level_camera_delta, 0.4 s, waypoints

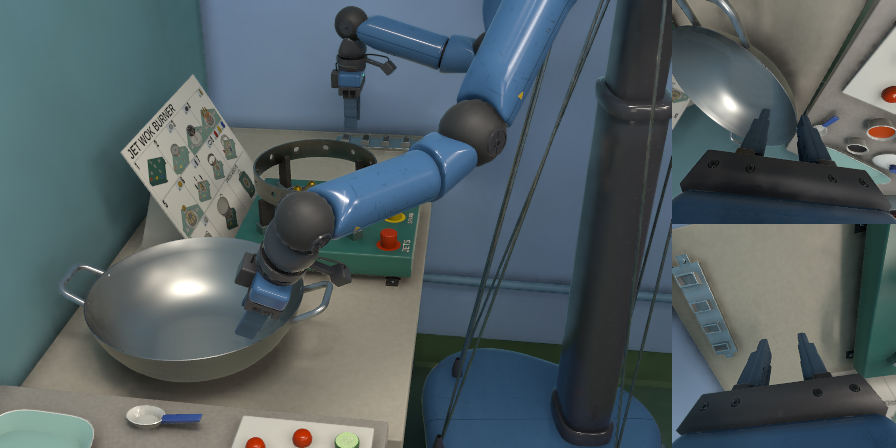R 24 725 1788, 0 100 0, -16 0 -99, 39. L -136 691 963, -39 87 31, -11 29 -95, 39. Base. Camera 866, -1 49 87, 100 2 0

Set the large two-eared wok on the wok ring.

R499500499500500500500 L499501499500500500500 B540541477
